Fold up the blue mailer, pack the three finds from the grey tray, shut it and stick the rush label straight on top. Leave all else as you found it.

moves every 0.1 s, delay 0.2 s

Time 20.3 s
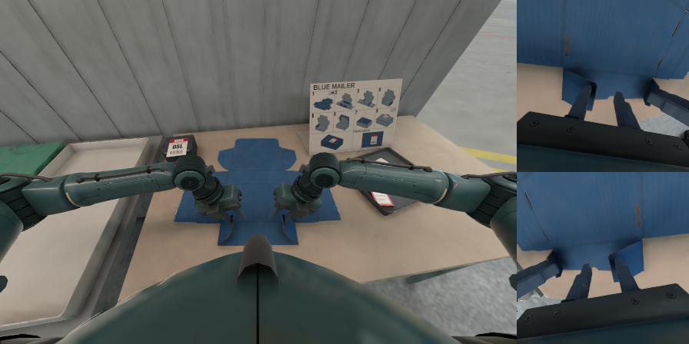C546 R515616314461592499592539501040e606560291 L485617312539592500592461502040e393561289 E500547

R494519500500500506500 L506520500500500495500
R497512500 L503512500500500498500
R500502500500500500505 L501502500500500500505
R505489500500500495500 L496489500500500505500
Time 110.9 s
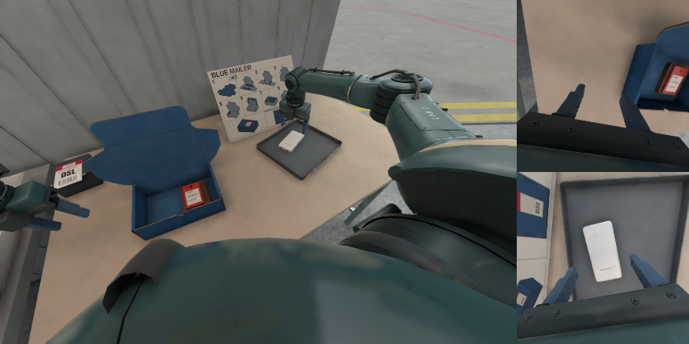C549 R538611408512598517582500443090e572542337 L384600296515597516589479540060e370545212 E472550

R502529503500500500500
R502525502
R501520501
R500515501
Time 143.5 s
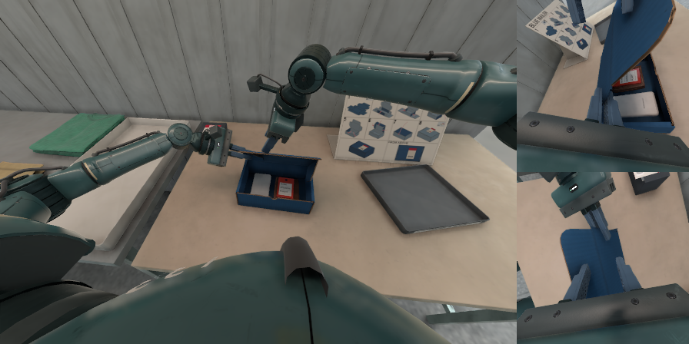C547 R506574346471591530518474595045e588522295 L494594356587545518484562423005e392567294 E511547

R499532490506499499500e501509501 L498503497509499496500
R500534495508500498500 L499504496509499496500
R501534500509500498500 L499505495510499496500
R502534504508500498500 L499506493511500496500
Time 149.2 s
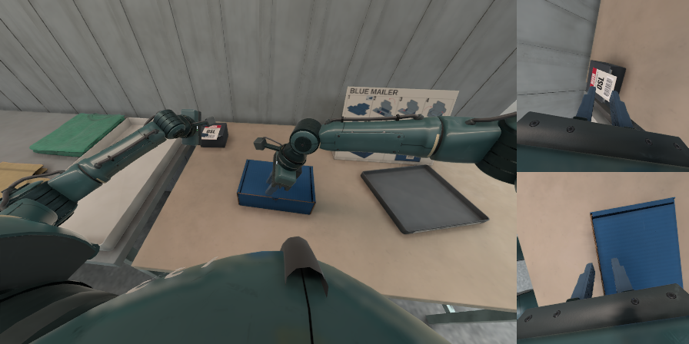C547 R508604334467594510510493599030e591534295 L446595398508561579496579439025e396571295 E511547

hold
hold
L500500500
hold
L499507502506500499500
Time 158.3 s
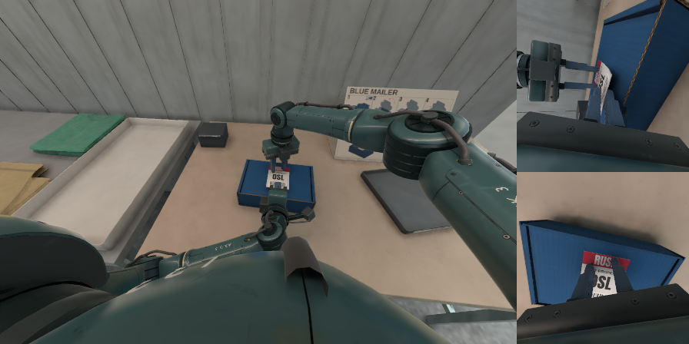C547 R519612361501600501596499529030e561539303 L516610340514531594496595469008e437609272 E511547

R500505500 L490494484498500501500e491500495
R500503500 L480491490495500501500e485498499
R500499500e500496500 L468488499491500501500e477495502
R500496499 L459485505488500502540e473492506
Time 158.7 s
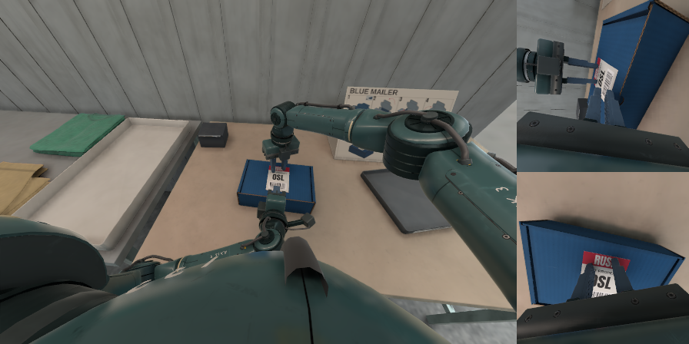C547 R519612361501600501596499529030e561539303 L514608333514532594495595468008e435610269 E511547

R500493497 L456483506487500502540
R499494490 L458481507487500502539
R498497482 L460479508488499502500
R497501478 L465480508490499502500
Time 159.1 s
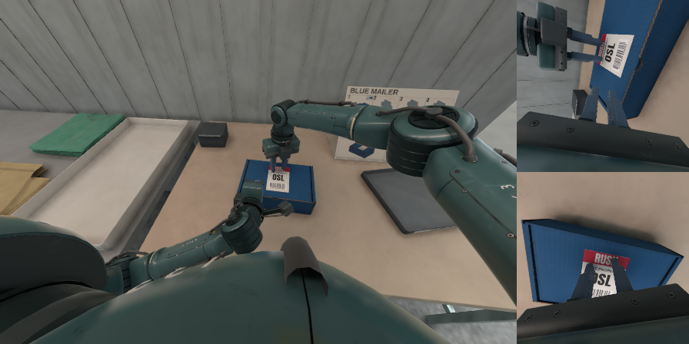C547 R519611360500600500596500529030e562537302 L497602334513547587493588453020e423606271 E511547

R498503481 L472484507493500501500
R499506488 L482490505496500501500
R499511495 L493496502
R500507498
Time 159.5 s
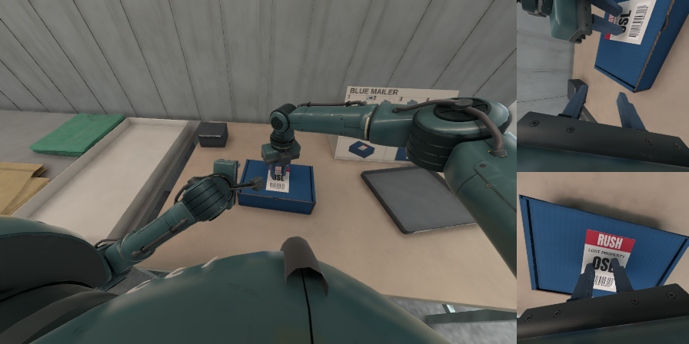C547 R517611352500600500596500529030e568534302 L482593337512560579491580441050e415601276 E511547

R499495497e500494500
R498491490e504488499
R498492480
R497499476
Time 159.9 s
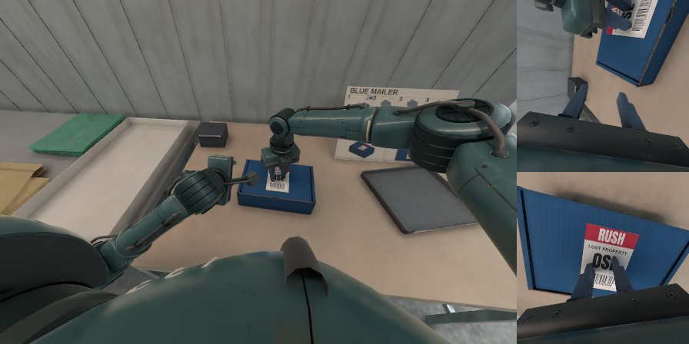C547 R517612350500600500596500529030e569533302 L480592337511561578491579439050e415601277 E511547

R497505480
R498508487
R499511494
R500505499500500500530
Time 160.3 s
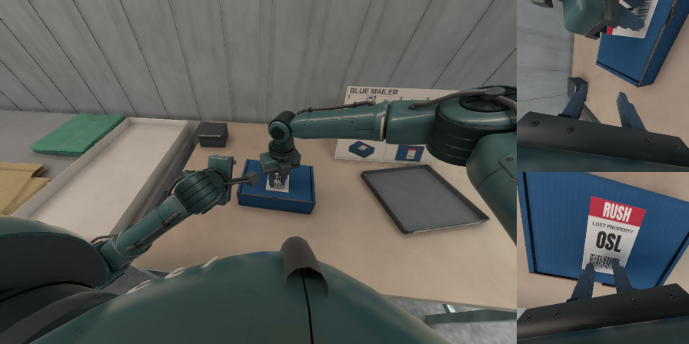C547 R516611342500600500596500529030e573530301 L480592337511561578491579439050e415601277 E511547

R502492500
R509481500
R518471498e519480493
R526468496e524476490
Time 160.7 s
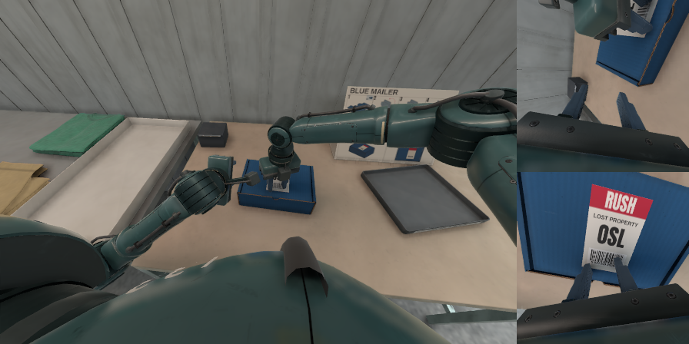C547 R516610340500600500596500529048e575528300 L480592337511561578491579439050e415601276 E511547

R530467496
R528469497
R523474497
R515483498
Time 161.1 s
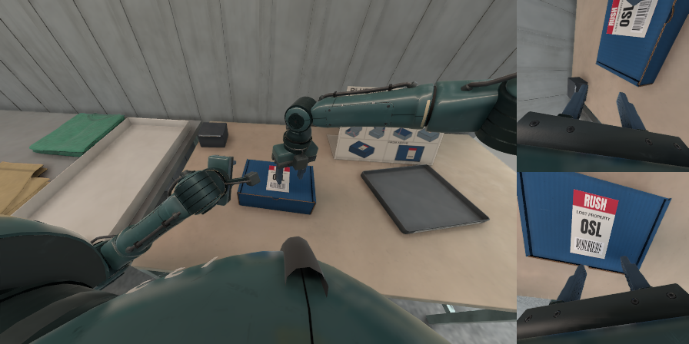C547 R528596339500600500596500529060e586519295 L480592337511561578491579439050e415601277 E511547

R506493499
R501498500
hold
hold
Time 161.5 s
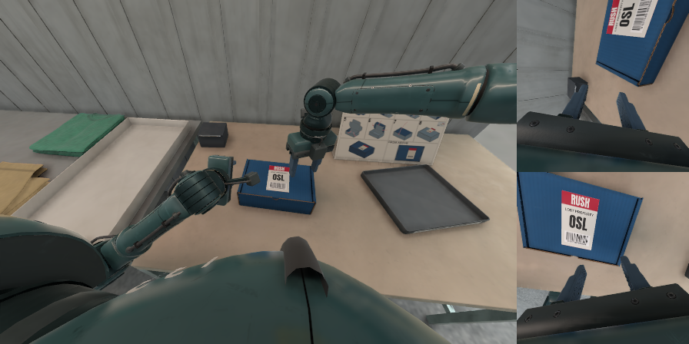C547 R533590338500600500596500529060e590517293 L480592337511561578491579439050e415601277 E511547

hold
hold
hold
hold
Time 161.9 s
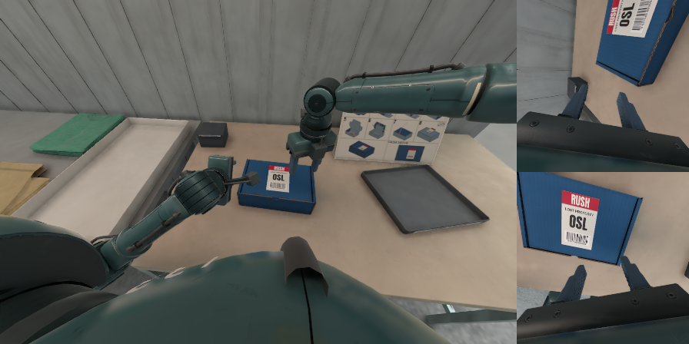C547 R533590338500600500596500529060e590517293 L480592337511561578491579439050e415601277 E511547

hold
hold
hold
hold
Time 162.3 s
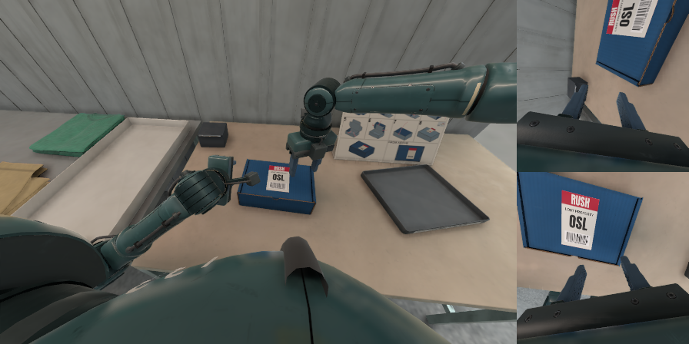C547 R533590338500600500596500529060e590517293 L480592337511561578491579439050e415601277 E511547

done
